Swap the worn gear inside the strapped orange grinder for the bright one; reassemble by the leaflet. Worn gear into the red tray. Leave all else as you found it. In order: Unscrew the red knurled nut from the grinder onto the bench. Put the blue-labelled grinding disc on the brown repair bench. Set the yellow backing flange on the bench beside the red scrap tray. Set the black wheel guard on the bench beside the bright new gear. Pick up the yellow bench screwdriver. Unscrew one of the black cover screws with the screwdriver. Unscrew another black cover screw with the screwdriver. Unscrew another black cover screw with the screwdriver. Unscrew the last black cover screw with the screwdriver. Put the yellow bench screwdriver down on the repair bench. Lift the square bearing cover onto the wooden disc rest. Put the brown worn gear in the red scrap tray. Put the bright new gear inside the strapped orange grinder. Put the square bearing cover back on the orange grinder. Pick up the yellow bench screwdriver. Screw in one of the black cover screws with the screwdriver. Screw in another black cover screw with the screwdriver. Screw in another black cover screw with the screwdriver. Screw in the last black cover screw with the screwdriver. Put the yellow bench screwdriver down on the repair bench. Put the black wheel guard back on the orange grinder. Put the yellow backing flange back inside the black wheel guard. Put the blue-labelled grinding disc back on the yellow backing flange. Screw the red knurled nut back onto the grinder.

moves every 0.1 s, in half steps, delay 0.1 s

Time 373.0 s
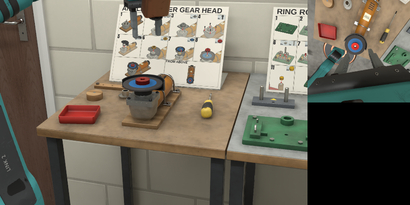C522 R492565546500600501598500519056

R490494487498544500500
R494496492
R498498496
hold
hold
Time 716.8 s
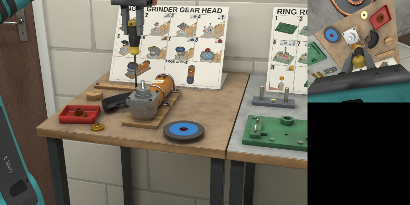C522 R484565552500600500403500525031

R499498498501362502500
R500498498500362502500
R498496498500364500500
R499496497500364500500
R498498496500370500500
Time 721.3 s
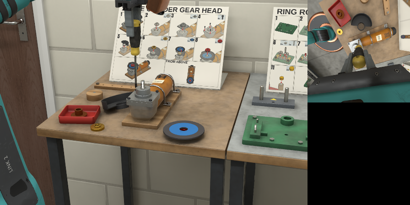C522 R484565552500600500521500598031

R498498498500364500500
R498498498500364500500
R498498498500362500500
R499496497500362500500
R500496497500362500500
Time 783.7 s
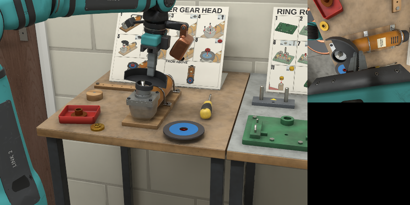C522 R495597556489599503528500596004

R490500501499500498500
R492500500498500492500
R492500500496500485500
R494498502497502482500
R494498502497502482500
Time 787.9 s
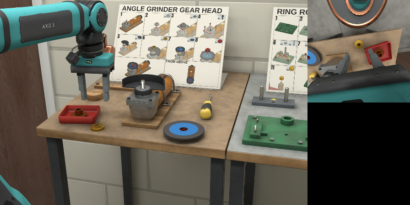C522 R456607531500600500402500520056

hold
hold
R500516498
R500538498
R500566498
R502582498
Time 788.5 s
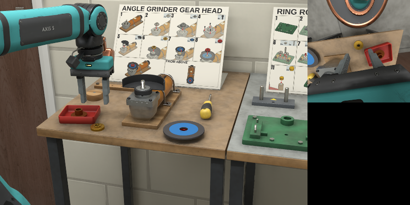C522 R456611531500600500402500520056

R502578498
R500566500
R500548500500500500500
R500536500
R500520498
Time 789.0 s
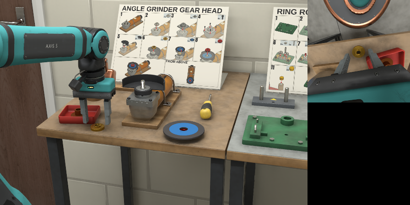C522 R456626532500600500402500520056

hold
R500502498
hold
R502500500500500500460
R500498500500500500460
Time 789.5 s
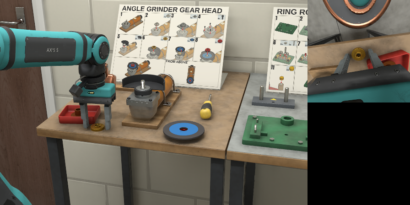C522 R456628531500600500402500520056

R500498498500500500460
R500498498500500500460
hold
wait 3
R500474500
R500448500
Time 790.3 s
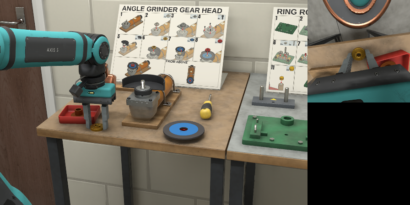C522 R456627531500600500402500520039

R502416500
R506396499
R517386503
R532388508500502500500
R552396516498504500500
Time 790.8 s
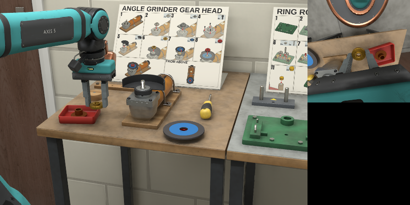C522 R458606532500600501402500520039

R568408521498506500500
R585428525498506500500
R599448529500508500500
R610464532500508498500
R609478531500508498500
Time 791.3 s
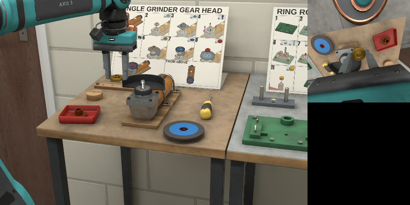C522 R477591538499600500403499525039

R589502524499506498500
R561524517
R531536508
R513534501
R502522499
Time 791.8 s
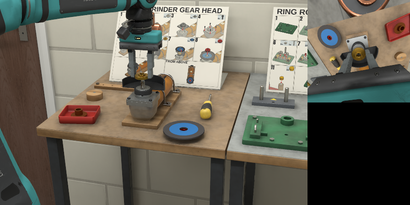C522 R490595542500600500404500528039

R499510498
hold
hold
hold
R499510498
R499520498
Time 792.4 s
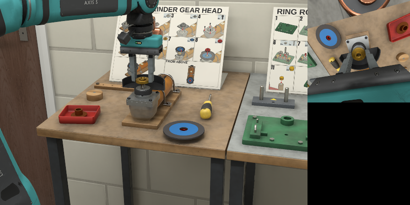C522 R490597542500600500404500528039

R499524498
R499518498
R499510498
hold
hold
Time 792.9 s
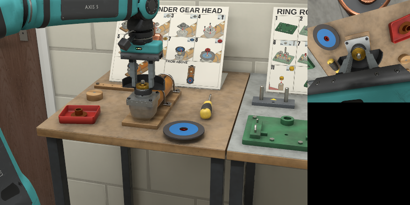C522 R490601542500600500404500528039

R499500498500502500515
hold
hold
hold
R499494498
R499476498
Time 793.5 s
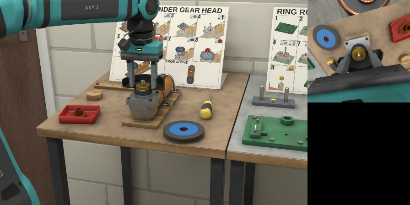C522 R490601542500600500404500529054

R503454495
R517442478
R535444456500500500540
R554470436500500500540
R566494422500500500540
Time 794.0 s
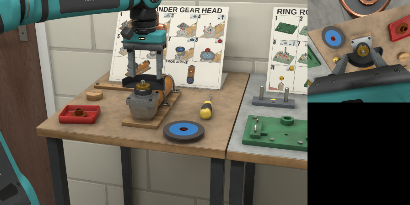C522 R495592536500600500404500529088

R573518416500500500522
R575530415
R572542418
R567548424
R554546436
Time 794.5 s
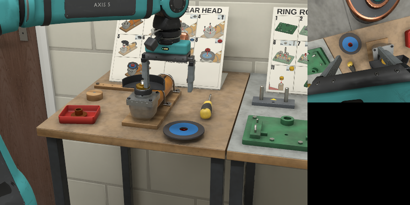C522 R510598519499600501404499529110

R540536451
R522522470
R510510485
hold
hold
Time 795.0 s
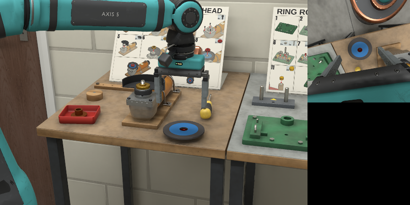C522 R516603512499600500404499529110

hold
R498522494
R497548490
R497578488
R497594488
R498588492
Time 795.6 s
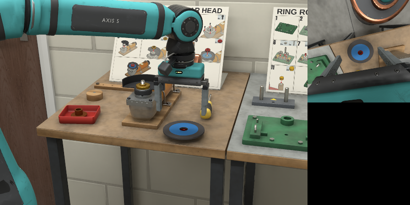C522 R516613511500600500404500529110

R498572494
R499550498
R501534502
R502518506
R502508508
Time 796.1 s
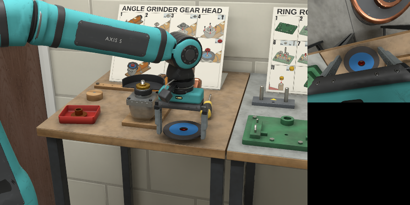C522 R516626511500600500404500529110

hold
hold
hold
R498498499500500500460
R498498499500500500460
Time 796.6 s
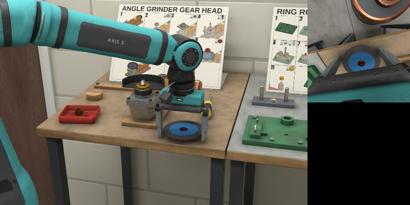C522 R516627512500600500404500529108

R498498499500500500490
R499498498500500500490
R499498498500500500490
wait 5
R499474498
R499446498
R498412499
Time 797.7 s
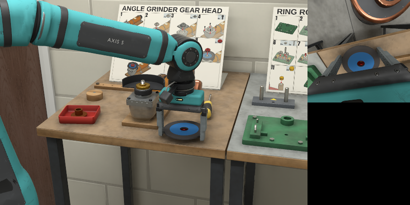C522 R516625512499600500404500529104

R498392501
R494380502
R492380507
R475388520496500501500
R456404536494500502500
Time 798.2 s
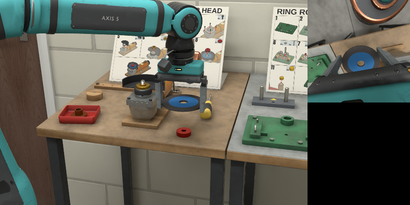C522 R515602513500600500404500529104

R434432553492500502500
R419458566490500503500
R411476573489500503500
R410484575489500505500
R416500569491500505500
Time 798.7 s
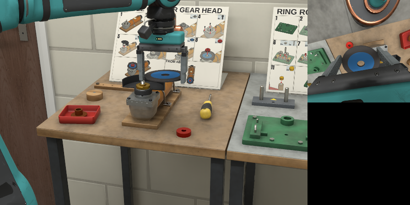C522 R500590526499600492404501529104

R426516560493500504500
R451534540
R474544518499500502500
R490542503
R497534497
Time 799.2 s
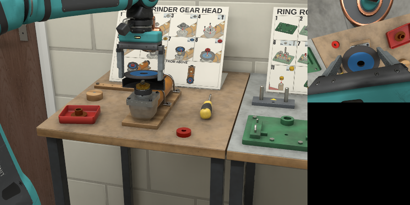C522 R488595536496599487404500528104

R498520494
R498510492
R498502492
R498498492502500499500
R498500494508500498500
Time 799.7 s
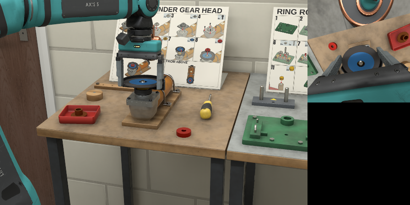C522 R488599535496599487404500528104

R499504496513500496500
R499506496515500495500
R499506498515500495500
R500504500513500496500
R501502502510500497500
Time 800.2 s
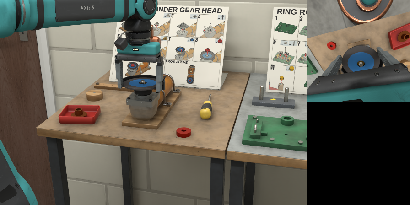C522 R488600535499600497404500528104

R501500502506500498500
hold
hold
R500498500500500500510
hold
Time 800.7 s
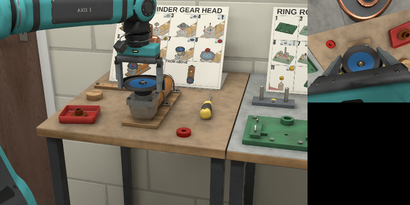C522 R488601535500600500404500528107

R499498498
R498496494
R497488490
R500464494
R508444493
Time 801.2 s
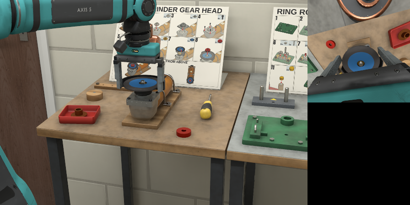C522 R488600534500600500404500529110

R539446484
R571464466500500500460
R596494451500500500460
R604522444500500500460
R602550443499500498476
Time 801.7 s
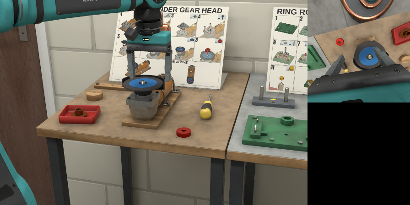C522 R500593529499600500404499528069

R593568448
R573568458499500498500
R553558468
R530538481
hold
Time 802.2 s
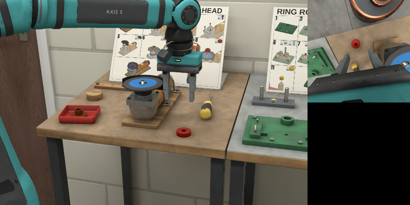C522 R517606520499600500404499528056

hold
hold
R499498498
R499502498
R499516498
R499538498
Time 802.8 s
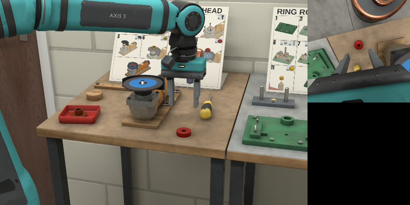C522 R518608519500600500404500528056

R499564498
R499580498
R499578498
R499566498
R498548499
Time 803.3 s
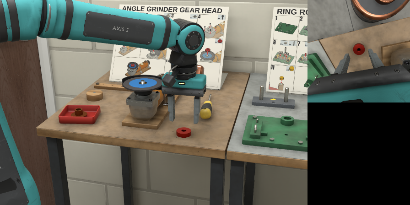C522 R518622519500600500404500528056

R497534497
R498520499
hold
hold
hold
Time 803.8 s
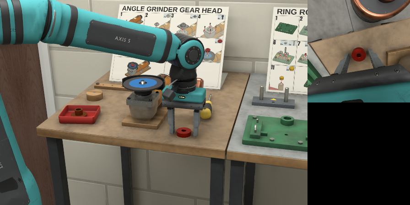C522 R518628519500600500404500528056

R499496498500500500460
R499496498500500500460
R499498498500500500460
R499498498500500500490
R499498498500500500490
R499498498500500500490
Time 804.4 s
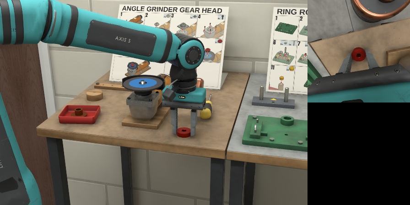C522 R518628519500600500404500528040

hold
hold
hold
R498498499
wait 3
R499472498
R499444498
R498410499500496500500
R492390502500486500500
R481384512500458500500
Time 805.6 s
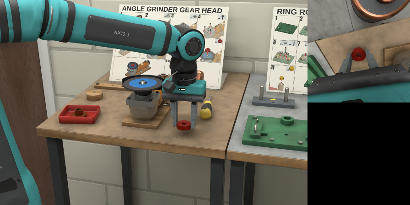C522 R518618519500600500404500527040

R468390521500428500500
R461408528500404500500
R456424533500394500500
R455442535500388502500
R452456533500386502500
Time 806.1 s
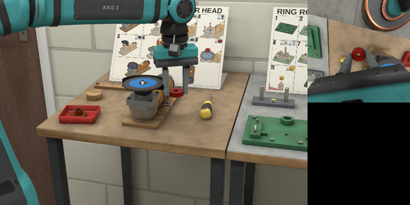C522 R511597525501600500405501468040

R452468534501386503500
R453476534502386501500
R454482533501386501500
R453486534500386500500
R455488536500386500500
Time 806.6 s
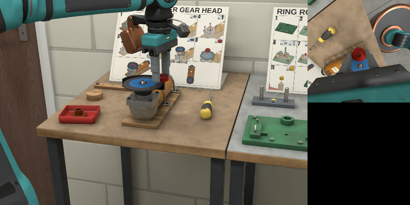C522 R501591533500600500464500407040

R454490534500388500500
R455494533500390502500
R458500531500396502500
R468514523500422502500
R479526513500450500500
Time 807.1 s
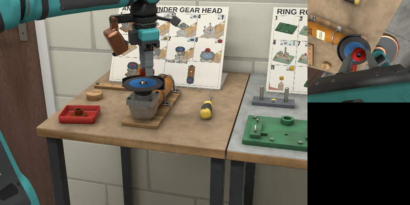C522 R491590540500600500544500410040

R490532506500476500500
R496530500
R498520499
hold
hold
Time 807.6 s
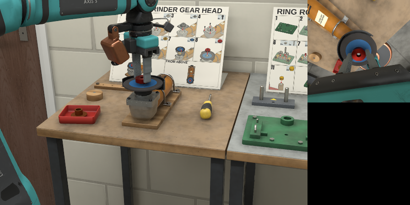C522 R490596542500600500558500418040

R500502500
R500500500500508500500
R500500500500546500500
R500500500500590500500
R501500498500622500500
R501500498500634500500
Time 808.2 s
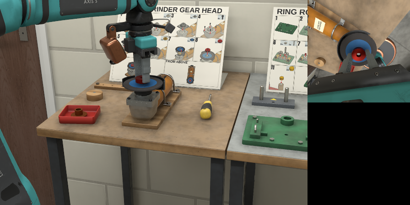C522 R490596542500600500529500404040

R500500498500638500500
R500500498500638500500
R502500498500638500500
R501500497500636500500
R500500497500636500500
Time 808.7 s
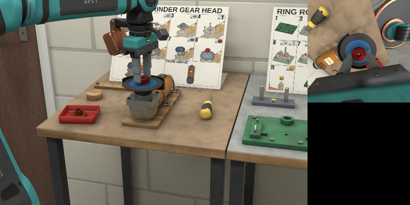C522 R490596542500600500432500427040

R501500498500636500500
R501500498500636500500
R501500498500636500500
R500500498500636500500
R500500498500636500500
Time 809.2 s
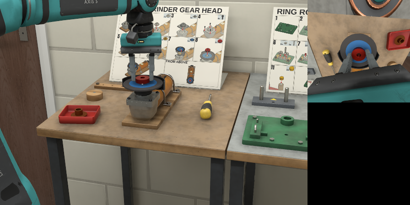C522 R490596542500600500402500521040

R499500498500636500500
R499500498500636500500
R499500499500636500500
R498500499500636500500
R499500497500636500500
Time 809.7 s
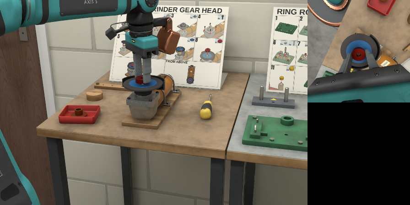C522 R490596542500600500468500595040

R498500498500636500500
R498500498500636500500
R500500498500636500500
R499500498501636502500
R499500498501636502500
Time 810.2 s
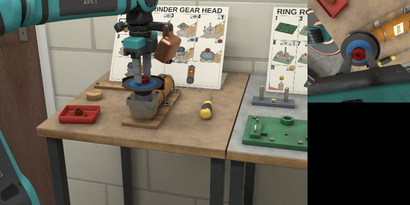C522 R490596542500600500565500576040

R500500500500636500500
R500500500500636500500
R500500500500638500500
R500500500500630500500
R500500500500590500500
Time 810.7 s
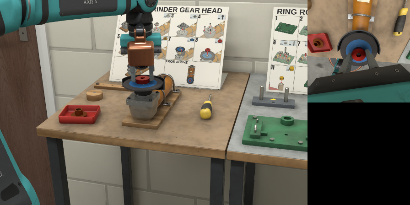C522 R490596542500600500598500483040

R500500500500546500500
hold
hold
hold
R500500500501500502510
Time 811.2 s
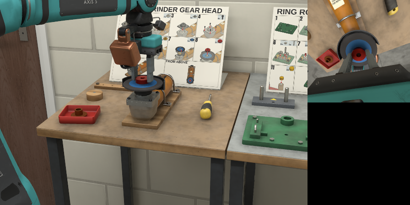C522 R490596542500600500589500454040

hold
hold
hold
R498498496502492499500
R499498498502452499500
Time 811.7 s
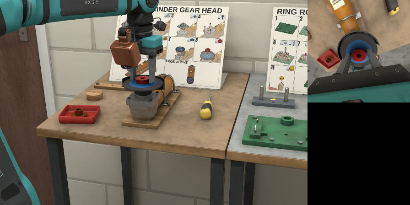C522 R490597542499600500589500454050

R499498498500408500500
R499498498500378500500
R500498498500368500500
R500498498500364498500
R500498498500364498500
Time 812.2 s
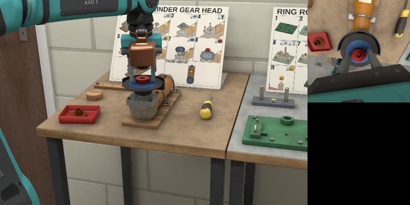C522 R490597542499600500596501526050

R499498497501364498500
R499498497500364500500
R500498497500364500500
R499498498500364500500
R499498498500364500500
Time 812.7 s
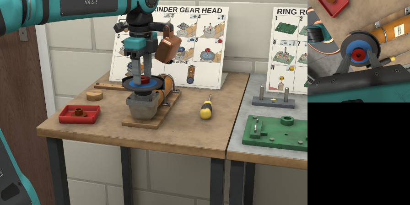C522 R490597542500600500526500596050

R500498498500364500500
R500498498502364500500
R499498498502364500500
R499498497502362501500
R500500497500362500500
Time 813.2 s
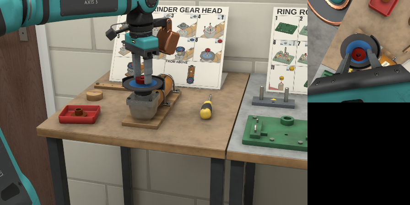C522 R490597542500600500430500572050

R499500498500364500500
R499498498500364500500
R499498498500364500500
R500498498500364500500
R500498498500364500500
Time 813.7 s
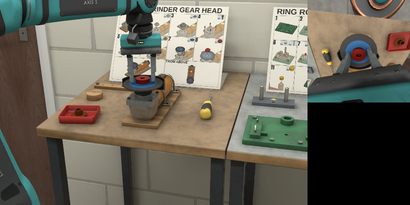C522 R490597542500600500403500476050

R501498498500364500500
R499498497499364502500
R499498499499364501500
R499498498500364500500
R499498498500372500500
